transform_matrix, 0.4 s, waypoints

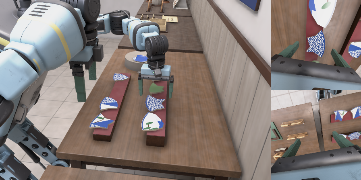R 376 -254 308, 0 0 -100, 0 100 0, 110. L 569 55 117, 4 0 -100, -99 16 -4, 110. Base. Camera 543 -831 625, -6 87 -49, 100 7 2
right matrix: -1.000 0.000 -0.001 0.376 0.000 1.000 0.000 -0.254 0.001 0.000 -1.000 0.308; gripper: 0.110
left matrix: -0.155 -0.987 0.042 0.569 -0.988 0.155 0.004 0.055 -0.010 -0.041 -0.999 0.117; gripper: 0.110
base: 0.000 0.000 0.000

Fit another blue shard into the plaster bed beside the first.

right matrix: -1.000 -0.001 0.001 0.376 -0.001 1.000 0.001 -0.254 -0.001 0.001 -1.000 0.309
left matrix: -0.153 -0.988 0.008 0.569 -0.988 0.153 0.001 -0.069 -0.002 -0.008 -1.000 0.096
